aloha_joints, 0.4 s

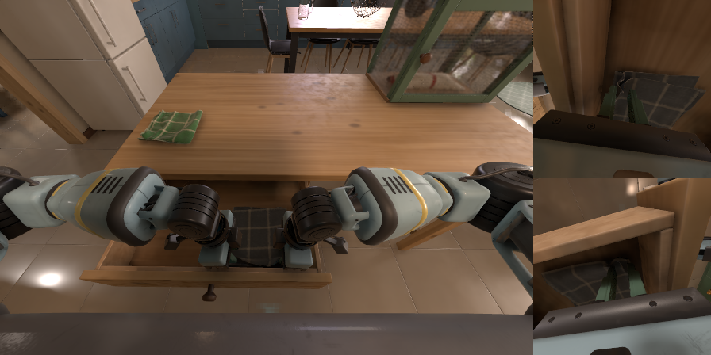R joints 108 29 -96 126 72 -77 9, 347 -43 715, -5 18 -98, -100 2 6, 21. L joints 108 37 -97 129 73 -76 3, 349 87 715, -6 -16 -99, 100 -2 -6, 21. Torso joints 298. Base. Head 0 52. Camera 222 0 1192, 62 0 -79, 0 -100 0
[1.889, 0.641, -1.684, 2.255, 1.276, -1.334, 0.045, 0.19, 1.877, 0.507, -1.673, 2.201, 1.255, -1.343, 0.160, 0.19, 0.298, 0.000, 0.000, 0.000, 0.001, 0.907]

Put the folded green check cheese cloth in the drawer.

[1.889, 0.645, -1.682, 2.270, 1.276, -1.337, 0.056, 0.19, 1.885, 0.505, -1.678, 2.218, 1.256, -1.344, 0.182, 0.19, 0.298, 0.000, 0.000, 0.000, 0.001, 0.907]
